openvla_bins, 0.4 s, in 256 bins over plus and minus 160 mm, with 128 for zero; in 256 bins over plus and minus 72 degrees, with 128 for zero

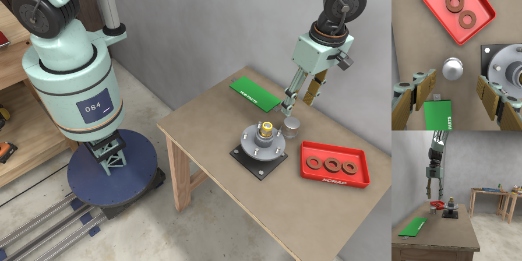R 326 -86 902, -2 63 78, -86 39 -34, 82. Base. Camera 805, 0 -63 -78

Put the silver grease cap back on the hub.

133 145 156 128 116 113 119 128 128 128
